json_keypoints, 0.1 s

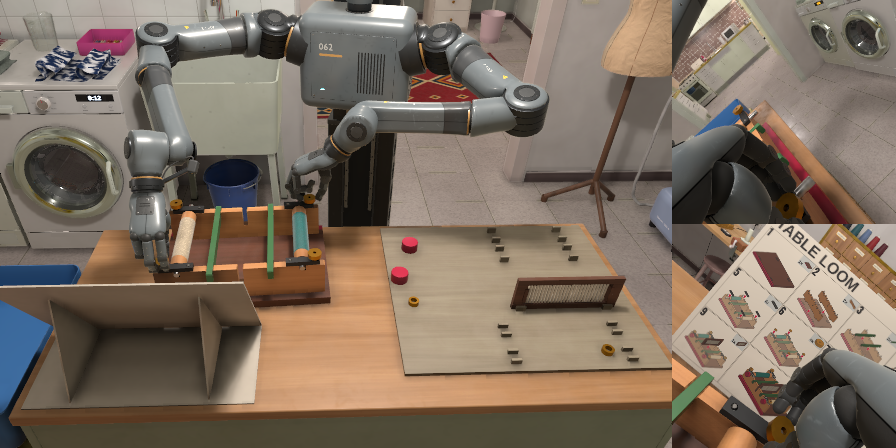R 694 -278 130, 4 1 -100, 95 30 4, 26, tips 17 25 123, 25 68 124, 6 67 125, -13 41 66. L 403 -46 132, 1 -4 -100, -13 99 -4, 25, tips 17 -25 124, 25 -66 125, 6 -68 124, -13 -40 67. Base. Camera 1439 228 839, -79 -16 -60, -21 98 1
{"right": {"points": [689.4, -279.6, 249.5, 672.2, -284.7, 128.6, 716.2, -271.0, 130.6], "thumb": [17.2, 25.1, 123.4], "index": [25.5, 68.3, 124.5], "middle": [5.6, 67.3, 124.8], "ring": [-13.1, 40.6, 66.4]}, "left": {"points": [401.5, -41.6, 251.7, 399.9, -23.9, 130.9, 405.6, -68.7, 132.7], "thumb": [16.5, -25.0, 123.8], "index": [25.2, -65.8, 124.9], "middle": [5.6, -67.7, 124.3], "ring": [-13.1, -40.1, 66.8]}, "base": [0.0, 0.0, 0.000]}

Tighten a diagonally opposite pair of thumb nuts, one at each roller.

{"right": {"points": [691.3, -278.0, 249.4, 674.2, -278.8, 128.8, 716.5, -276.7, 130.2], "thumb": [17.1, 24.1, 123.5], "index": [25.5, 64.3, 124.5], "middle": [5.6, 66.3, 124.8]}, "left": {"points": [403.9, -41.1, 252.6, 407.9, -24.7, 131.8, 399.4, -67.3, 133.5], "thumb": [16.5, -23.6, 123.6], "index": [24.6, -63.7, 124.9], "middle": [5.6, -63.7, 124.3], "ring": [-13.2, -40.2, 66.2]}}
